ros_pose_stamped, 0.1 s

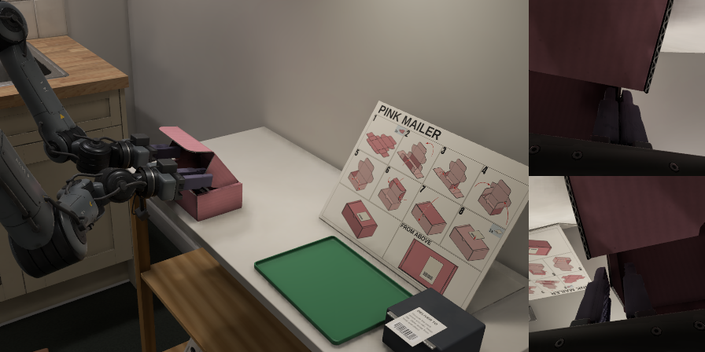R 608 -62 102, 97 -16 -17, 17 98 4, 20. L 645 104 97, 98 -9 -18, 9 100 -3, 6. Base. Camera -128 -1024 726, 62 64 -46, 73 -68 3
right_pose: {position: {x: 0.6083, y: -0.0622, z: 0.1016}, orientation: {x: 0.078, y: 0.761, z: -0.040, w: 0.642}}
right_gripper: {position: 0.0202}
left_pose: {position: {x: 0.6451, y: 0.1035, z: 0.0967}, orientation: {x: 0.026, y: 0.766, z: -0.040, w: 0.640}}
left_gripper: {position: 0.0062}
base: {forward: 0.0000, left: 0.0000, turn_left: 0.000}

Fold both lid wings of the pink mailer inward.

right_pose: {position: {x: 0.5707, y: -0.0545, z: 0.1129}, orientation: {x: 0.044, y: 0.772, z: -0.048, w: 0.632}}
right_gripper: {position: 0.0232}
left_pose: {position: {x: 0.6444, y: 0.1034, z: 0.0959}, orientation: {x: 0.026, y: 0.767, z: -0.040, w: 0.640}}
left_gripper: {position: 0.0000}
base: {forward: 0.0000, left: 0.0001, turn_left: 0.000}
